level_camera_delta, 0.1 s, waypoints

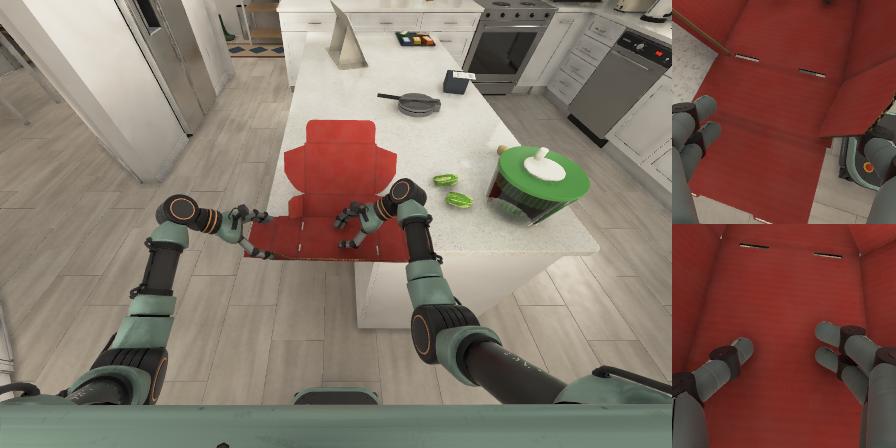R 16 609 439, -70 72 2, -9 -11 99, 50, tips 0 -34 146, 12 33 147, -12 34 147. L -194 582 409, 67 71 22, 23 7 -97, 107, tips 0 63 145, 12 -61 147, -12 -61 147. Base. Head 0 52. Camera 631, 0 79 62, 100 0 0

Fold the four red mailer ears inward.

R500510499500501499507t500496501i500499500m500505501 L508499510500506501499t500500500i500500500m500500500 B500500500 E499500
